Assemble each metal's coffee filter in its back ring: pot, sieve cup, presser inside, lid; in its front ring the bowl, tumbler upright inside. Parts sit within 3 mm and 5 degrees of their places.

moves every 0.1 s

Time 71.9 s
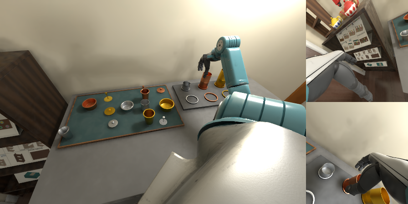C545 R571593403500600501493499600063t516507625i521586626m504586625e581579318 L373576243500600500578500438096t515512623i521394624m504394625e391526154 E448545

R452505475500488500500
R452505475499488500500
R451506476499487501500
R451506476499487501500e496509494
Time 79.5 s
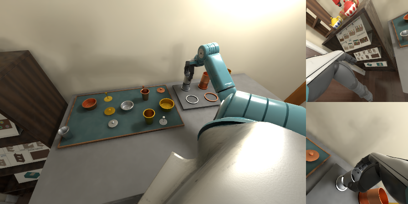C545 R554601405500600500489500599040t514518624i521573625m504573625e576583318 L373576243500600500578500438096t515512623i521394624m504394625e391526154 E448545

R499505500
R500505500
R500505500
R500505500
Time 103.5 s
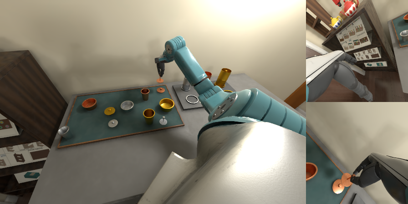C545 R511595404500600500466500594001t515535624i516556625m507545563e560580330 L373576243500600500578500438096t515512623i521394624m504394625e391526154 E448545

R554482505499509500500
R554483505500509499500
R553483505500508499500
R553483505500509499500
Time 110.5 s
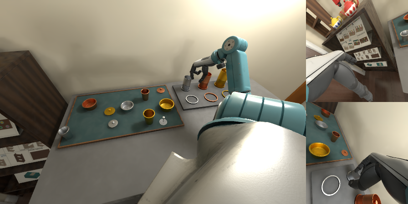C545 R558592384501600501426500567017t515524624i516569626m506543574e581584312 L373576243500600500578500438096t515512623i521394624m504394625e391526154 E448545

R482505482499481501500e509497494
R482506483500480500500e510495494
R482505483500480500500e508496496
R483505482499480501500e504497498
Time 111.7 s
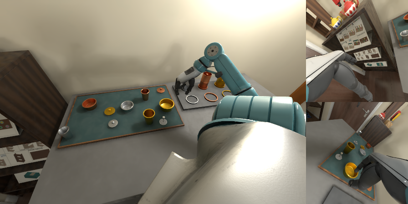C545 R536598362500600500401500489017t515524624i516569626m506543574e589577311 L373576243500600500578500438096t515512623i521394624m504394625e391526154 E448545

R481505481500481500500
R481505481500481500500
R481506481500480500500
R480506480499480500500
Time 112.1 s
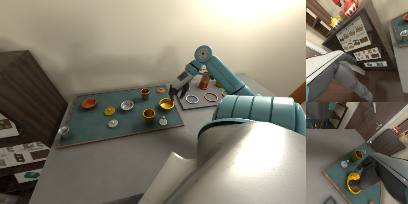C545 R529600355500600501406501465017t515524624i516569626m506543574e587576313 L373576243500600500578500438096t515512623i521394624m504394625e391526154 E448545

R479506480499481500500
R478506479500481501500
R478506478500481501500
R478507478500481500500
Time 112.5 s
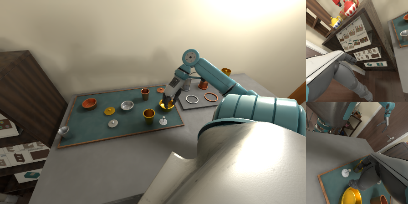C545 R519603345500600500422500437017t515524624i516569626m506543574e585575318 L373576243500600500578500438096t515512623i521394624m504394625e391526154 E448545

R481509481500483500500
R484512485499486501500
R490514490499491501500
R495514495
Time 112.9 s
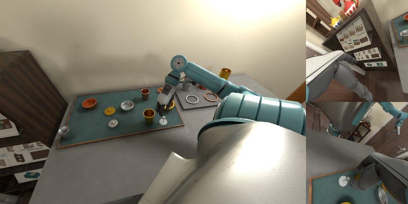C545 R512607339500600500436500423017t515524624i516569626m506543574e581573321 L373576243500600500578500438096t515512623i521394624m504394625e391526154 E448545

R499511498500499500500
R500506500
hold
hold
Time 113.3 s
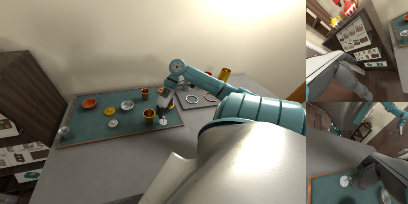C545 R512610338500600500437500422017t515524624i516569626m506543574e581574321 L373576243500600500578500438096t515512623i521394624m504394625e391526154 E448545

R500500500
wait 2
R500504500t500506500i500494500
R501508500
R501511500500499500500i500494500
R501511500t500505500i500494500
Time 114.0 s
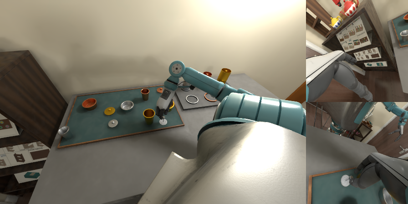C545 R512613338500600500437500422009t515530624i516564626m506543574e581575320 L373576243500600500578500438096t515512623i521394624m504394625e391526154 E448545

R500509500t500504500i500494500
R500507500t500504500i501494500
R500504500t500505500i501493500
Rt500505500i501493500
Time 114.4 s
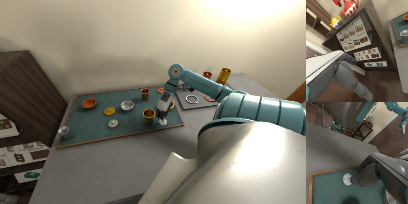C545 R512616338500600500438500422002t516534625i516558626m506543574e581576320 L373576243500600500578500438096t515512623i521394624m504394625e391526154 E448545

Rt500503499i500495498
Rt500507497i501491496m500500497
Rt501512495i502488494
Rm500500497
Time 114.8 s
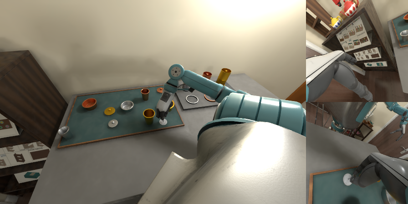C545 R512616338500600500438500422001t515534624i516556625m506544572e581576320 L373576243500600500578500438096t515512623i521394624m504394625e391526154 E448545

Rt501513496i502488496m500500497
Rm500500497
Rm500500497
hold
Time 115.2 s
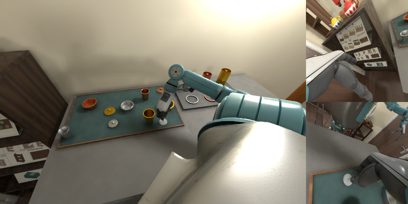C545 R512616338500600500438500422000t515535624i516556626m506544569e581576320 L373576243500600500578500438096t515512623i521394624m504394625e391526154 E448545

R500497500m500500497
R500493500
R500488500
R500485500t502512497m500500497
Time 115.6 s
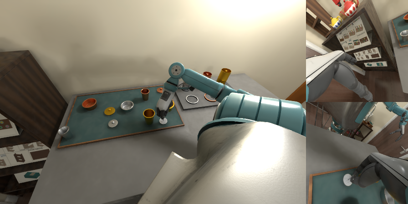C545 R512614338500600500438500422000t515535624i516556626m506544566e581575320 L373576243500600500578500438096t515512623i521394624m504394625e391526154 E448545

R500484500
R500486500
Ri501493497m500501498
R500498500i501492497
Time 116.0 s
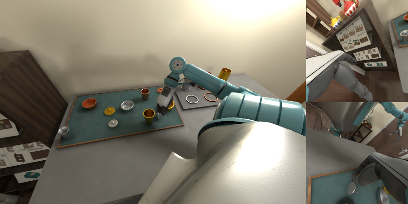C545 R512608338500600500438500422000t516540623i517550624m506544564e581574321 L373576243500600500578500438096t515512623i521394624m504394625e391526154 E448545

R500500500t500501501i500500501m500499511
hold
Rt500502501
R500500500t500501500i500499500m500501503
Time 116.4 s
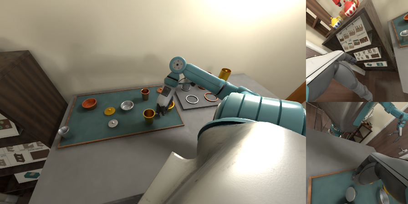C545 R512608338500600500438500422000t515539625i517552626m506543574e581574321 L373576243500600500578500438096t515512623i521394624m504394625e391526154 E448545

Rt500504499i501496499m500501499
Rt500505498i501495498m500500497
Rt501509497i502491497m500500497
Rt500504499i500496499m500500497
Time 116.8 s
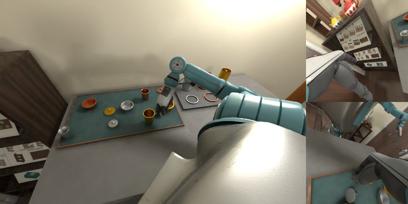C545 R512608338500600500438500422000t515540624i517551625m506544572e581574321 L373576243500600500578500438096t515512623i521394624m504394625e391526154 E448545

Rt500504499m500500497
Rm500500497
R499496500500501500500t500501499i500499499m500500499
R498489500500503500500t500493500i499510502m500500502
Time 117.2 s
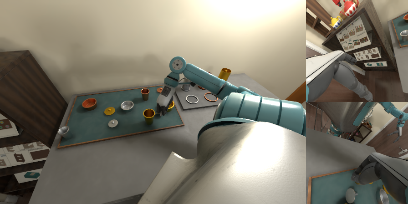C545 R512608338500600500437500422000t515539625i517551625m506544569e581574322 L373576243500600500578500438096t515512623i521394624m504394625e391526154 E448545

R493483502500507500500t500486500i499517501m500500505
R486481503500511500500t500485500i498521501m500500505
R478484506500514500500t500490500i499514499
R470489507500517500500t500495500i499506499
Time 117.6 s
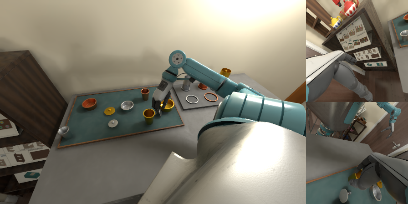C545 R507601340501600500427500432016t515525625i515569626m506544574e580571324 L373576243500600500578500438096t515512623i521394624m504394625e391526154 E448545

R467496508500518500500
R466501508500519501500i500500499
R467504508500519501500
R468504508500519501500
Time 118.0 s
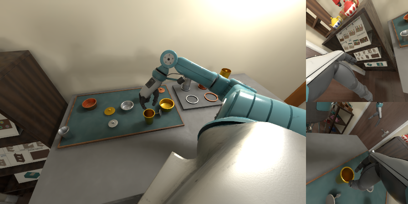C545 R495600343501600500413501450018t515523625i515569625m506544574e574570329 L373576243500600500578500438096t515512623i521394624m504394625e391526154 E448545

R469505508501519501500
R470505507501520501500
R470505506500520501500
R470505507500519501500
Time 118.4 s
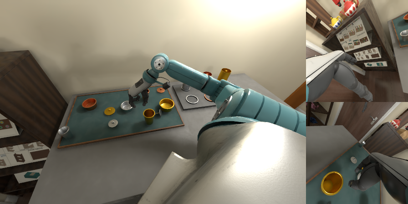C545 R481602346501600500402501480018t515523625i515570625m506544574e568573331 L373576243500600500578500438096t515512623i521394624m504394625e391526154 E448545

R470505507500519501500
R471505507501519501500
R471505507501519500500
R470504507500519500500
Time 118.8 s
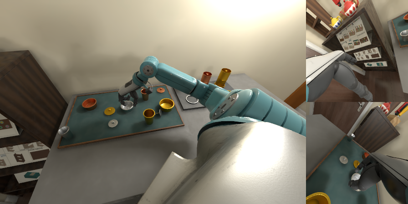C545 R468604349501600500400501507018t515523625i515570625m506544574e558578332 L373576243500600500578500438096t515512623i521394624m504394625e391526154 E448545

R469504507500519501500
R469505507501519501500
R469505507501519500500
R467505508501519500500
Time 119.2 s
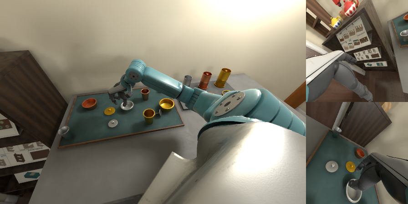C545 R455606352500600500406500534018t515523625i515570625m506544574e544583332 L373576243500600500578500438096t515512623i521394624m504394625e391526154 E448545

R466506508500518500500
R467506507500517500500
R471509506501516500500
R476513505501513501500
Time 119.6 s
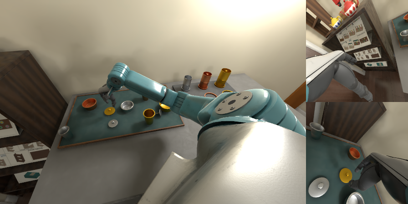C545 R442609355501600499417501556018t515523625i515570625m506544574e529586329 L373576243500600500578500438096t515512623i521394624m504394625e391526154 E448545

R485515504501509501500
R494514502
R499510501
R500505500
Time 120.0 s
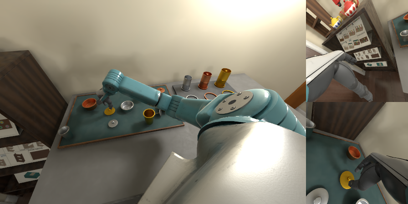C545 R438614357500600500422500563018t515523625i515570625m506544574e525588327 L374576243500600500578500438096t515512623i521394624m504394625e391526154 E448545

R500502500
hold
R500500500
hold
hold
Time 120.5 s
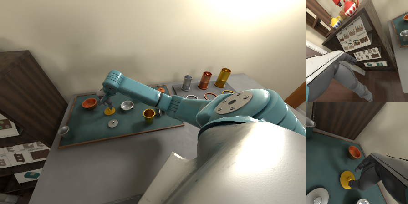C545 R438615357500600500422500562018t515523625i515570625m506544574e525588327 L373576243500600500578500438096t515512623i521394624m504394625e391526154 E448545

R500504500t501504500i500498500
R500509500t501506500i500496500
R500512499t500506500
R501512499499500499500t500505500i500496500
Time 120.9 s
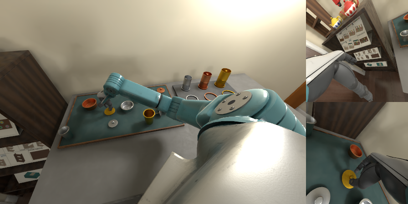C545 R438618356500600500422500562011t515529625i515566625m506544574e526589326 L373576243500600500578500438096t515512623i521394624m504394625e391526154 E448545

R500510500t500505500i500496500
R500508500t500504500i500496500
Rt500505500i500496500
Rt500505500i500496500
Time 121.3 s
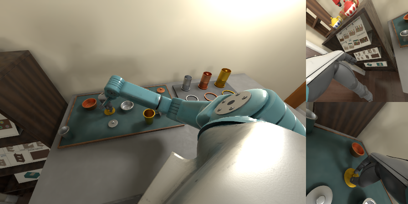C545 R438621356501600499422501562004t515534625i516562625m506544574e526590325 L373576243500600500578500438096t515512623i521394624m504394625e391526154 E448545

Rt499505500i500496500
Rt500500499
Rt500505498i500496499m500500499
Rt501510496i501491497m500500497
Rt501514495i502488495
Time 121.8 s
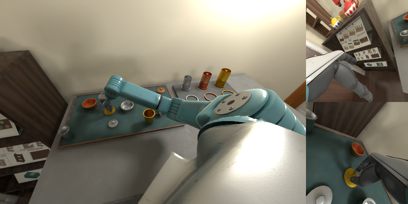C545 R438621356500600499422501562001t515535624i516560625m506544573e526590325 L373576243500600500578500438096t515512623i521394624m504394625e391526154 E448545

Rm500500497
Rt501513496m500500497
Rm500500497
R500497500m500500497
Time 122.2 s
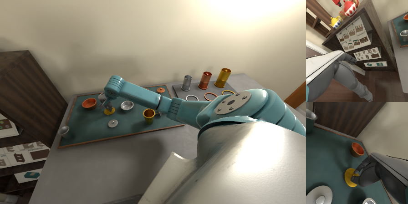C545 R438621356501600499422501562000t515537624i516560625m506544569e526590325 L373576243500600500578500438096t515512623i521394624m504394625e391526154 E448545

R500493500
R500488501m500500497
R500484500
R499483500
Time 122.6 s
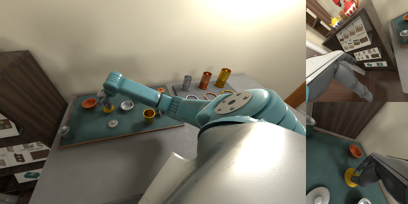C545 R438616356500600500422501562000t515537624i516560625m507544566e525588326 L373576243500600500578500438096t515512623i521394624m504394625e391526154 E448545

R500486500i502488496m500500497
R500492500
hold
hold
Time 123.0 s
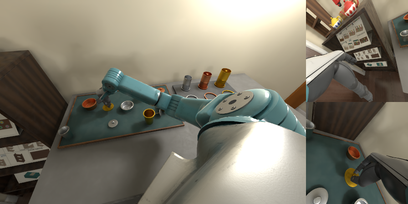C545 R438613356501600500422501562000t515537624i516560625m507544563e525587327 L373576243500600500578500438096t515512623i521394624m504394625e391526154 E448545

R501493500500501500500
R505485502500502500500
R516480506500503500500
R528481509500504500500
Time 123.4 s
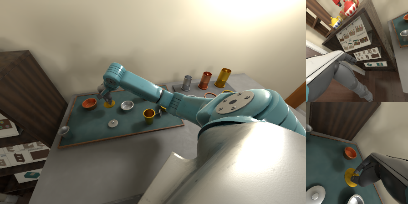C545 R443607358500600500424500565000t515537624i516560625m507544563e526586329 L373576243500600500578500438096t515512623i521394624m504394625e391526154 E448545

R540485513500506500500
R548489516500508500500
R552492518500509500500
R553493518500509499500
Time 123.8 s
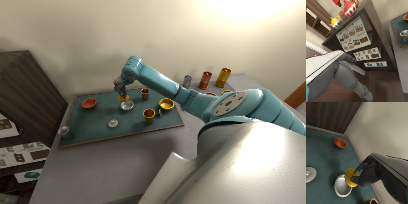C545 R462602364500600500432500573000t515537624i516560625m507544563e541585331 L373576243500600500578500438096t515512623i521394624m504394625e391526154 E448545

R553493518500509499500
R553493518500509500500
R553493518500510500500
R553493517500510499500
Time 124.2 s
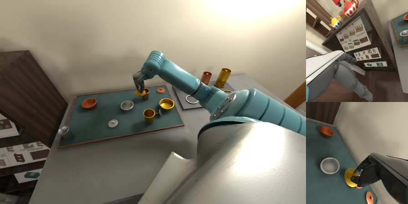C545 R482600371499600500441500581000t515537624i516560625m507544563e560580330 L373576243500600500578500438096t515512623i521394624m504394625e391526154 E448545

R553493517500510499500e536491489
R553493517499510499500e531495486
R553493518500511499500
R553493518500511499500
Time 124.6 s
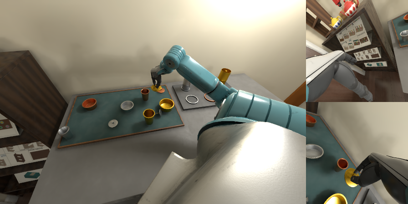C545 R506597379500600500455500589000t515537624i516560625m507544563e574578324 L373576243500600500578500438096t515512623i521394624m504394625e391526154 E448545

R553494518500511500500
R553494518500511500500
R553494518500511499500
R553493517500511499500
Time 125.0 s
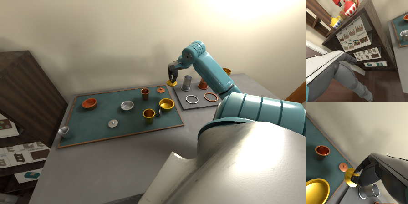C545 R528594386499600500469500595000t515537624i516560625m507544563e580579317 L373576243500600500578500438096t515512623i521394624m504394625e391526154 E448545

R553493517500512499500t503512496m500501499
R553494518500512499500
R553494518500511499500
R553493518500511499500
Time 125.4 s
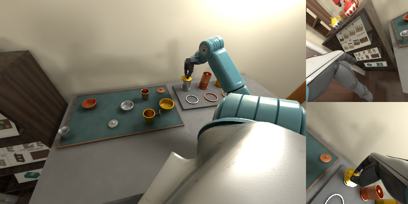C545 R551591393500600500485500599001t517537624i516560625m507545563e584579314 L373576243500600500578500438096t515512623i521394624m504394625e391526154 E448545

R553493517500511500500
R553493518500510500500
R553493518500510499500
R553493518500510499500
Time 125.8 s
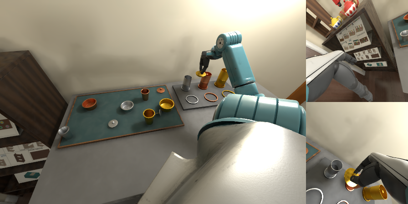C545 R573588401499600499500501600001t517537624i516560625m507545563e586576315 L373576243500600500578500438096t515512623i521394624m504394625e391526154 E448545

R553493517500510499500t500512496
R552493517501510499500
R552493518501509499500
R553493518500509499500
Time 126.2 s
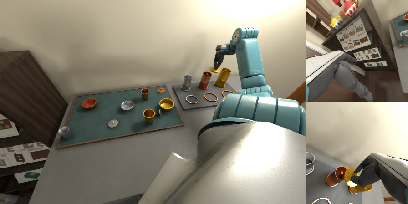C545 R595585408499600500513501599001t516537624i516560625m507545563e587569319 L373576243500600500578500438096t515512623i521394624m504394625e391526154 E448545

R551493517500508499500
R547494516501507499500
R539500514501506499500
R529506510501505499500
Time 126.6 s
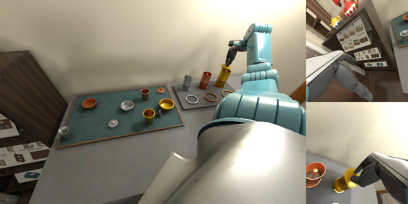C545 R611584413499600500521501598001t516537624i516560625m507545563e587558325 L373576243500600500578500438096t515512623i521394624m504394625e391526154 E448545

R517510506
R506511503
R501508501
hold
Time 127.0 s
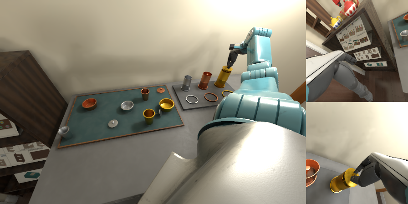C545 R616588414500600500524500597001t516537624i516560625m507545563e586557326 L373576243500600500578500438096t515512623i521394624m504394625e391526154 E448545

hold
hold
R500501500
R500503500
R500504500
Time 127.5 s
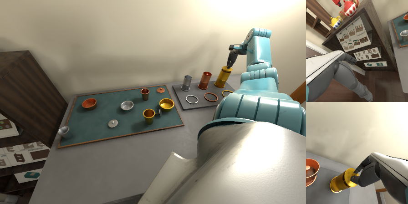C545 R616589415500600500524500597001t516537624i516560625m507545563e586557326 L373576243500600500578500438096t515512623i521394624m504394625e391526154 E448545

R500505500
R500505500
R500505500
R500505500
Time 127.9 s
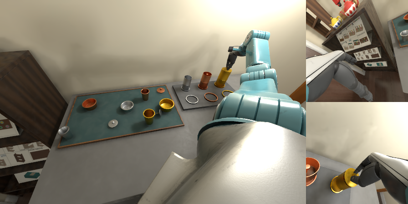C545 R616591415500600500524500597001t516537624i516560625m507545563e586558326 L373576243500600500578500438096t515512623i521394624m504394625e391526154 E448545

R500505500
R500503500
R500501500
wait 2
R500501500500498500500t500506498i501494498
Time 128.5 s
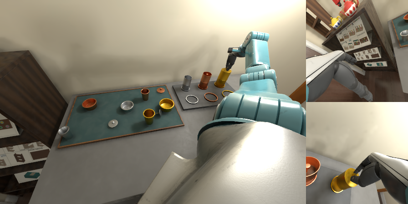C545 R616592415500600500524500597001t516537624i516560625m507545563e586558326 L373576243500600500578500438096t515512623i521394624m504394625e391526154 E448545

R500501500500497500500t500501500i500499500
R500501500500497500500t500499500i500501500
Rt500498500i500501500
Rt500498500i500502500
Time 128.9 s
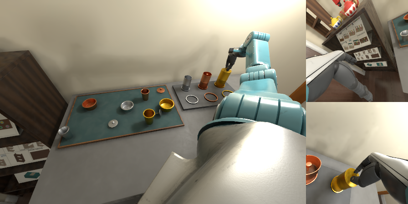C545 R616592415500600501520499598003t516535624i516562625m507545563e586558326 L373576243500600500578500438096t515512623i521394624m504394625e391526154 E448545

Rt500497500i500503500
Rt500496500i500504500
R500499500i500502500
R500495500t500497500i500499500
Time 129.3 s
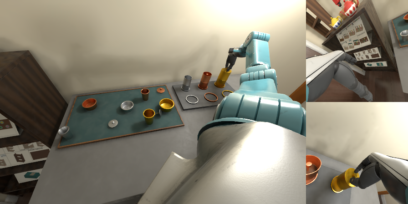C545 R616592415500600500520500598009t515531624i516565625m507545562e586558326 L373576243500600500578500438096t515512623i521394624m504394625e391526154 E448545

R500490500t500497500i500499500m500499502
R500482500m500499506
R500477500t500498500i500501500m500499507
R500477501m500500504
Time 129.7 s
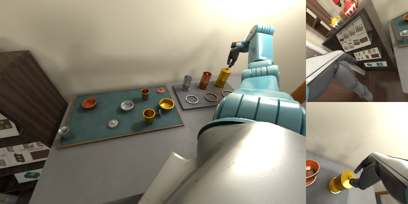C545 R616585415500600501520499598010t515529624i516565625m507544567e586555327 L373576243500600500578500438096t515512623i521394624m504394625e391526154 E448545

R500483500m500498504
R500490500m500499504
Ri500501500
R500499500
Rm499501502
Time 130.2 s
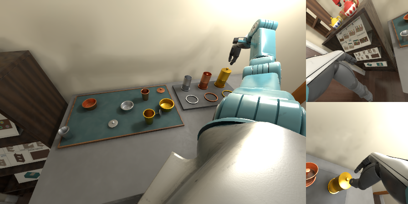C545 R616581415500600500520500598011t515528624i516566625m507543573e586553327 L373576243500600500578500438096t515512623i521394624m504394625e391526154 E448545

hold
Rt500498501i499502501m500501502
Rt500490502i500511502m500501511
Rt500477502i502524502m499509532
Rt500468499i504532499m497538547
